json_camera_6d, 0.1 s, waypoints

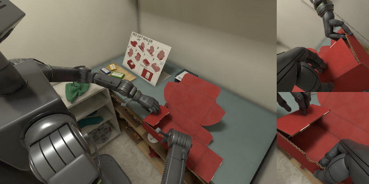R 130 240 693, -37 62 69, 58 -42 70, 0, tips 14 26 104, 17 36 103, 5 36 103, -10 34 100, -23 40 92. L 78 110 765, 44 64 64, -77 -10 63, 32, tips 13 -18 104, 18 -65 106, 4 -61 106, -10 -62 102, -23 -63 92. Base. Camera 1488, -6 -71 -70
{"right": {"position": [0.130, 0.240, 0.693], "rotation": [-0.727, -0.657, 0.199, 0.576, -0.425, 0.699], "gripper": 0.000, "thumb": [0.014, 0.026, 0.104], "index": [0.017, 0.036, 0.103], "middle": [0.005, 0.036, 0.103], "ring": [-0.010, 0.034, 0.100], "little": [-0.023, 0.040, 0.092]}, "left": {"position": [0.078, 0.110, 0.765], "rotation": [-0.458, 0.766, -0.451, -0.774, -0.096, 0.625], "gripper": 0.032, "thumb": [0.013, -0.018, 0.104], "index": [0.018, -0.065, 0.106], "middle": [0.004, -0.061, 0.106], "ring": [-0.010, -0.062, 0.102], "little": [-0.023, -0.063, 0.092]}, "base": [0.000, 0.000, 0.000]}

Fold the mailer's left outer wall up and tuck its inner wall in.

{"right": {"position": [0.129, 0.242, 0.695], "rotation": [-0.721, -0.662, 0.203, 0.580, -0.416, 0.700], "gripper": 0.002, "thumb": [0.014, 0.024, 0.104], "index": [0.017, 0.039, 0.105], "middle": [0.006, 0.040, 0.103], "ring": [-0.010, 0.037, 0.101], "little": [-0.023, 0.042, 0.092]}, "left": {"position": [0.078, 0.112, 0.767], "rotation": [-0.450, 0.768, -0.457, -0.782, -0.091, 0.617], "gripper": 0.032, "thumb": [0.013, -0.018, 0.104], "index": [0.018, -0.064, 0.106], "middle": [0.004, -0.061, 0.105], "ring": [-0.010, -0.062, 0.102], "little": [-0.023, -0.063, 0.092]}, "base": [0.000, 0.000, 0.000]}
